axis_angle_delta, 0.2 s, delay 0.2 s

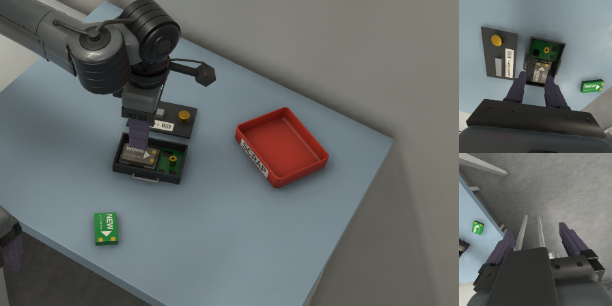R 386 69 148, 0 0 -100, 0 -100 0, 94. L 296 445 60, 0 0 -100, 53 -85 0, 40. Base. Camera 835 -160 975, -34 56 -76, 75 64 13

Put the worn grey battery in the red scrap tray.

right position: 0.0 0.1 0.0
left position: 0.7 -1.1 0.0; rotation: -0.80 -0.58 0.13 0.3
base: 0.0 0.0 0.0
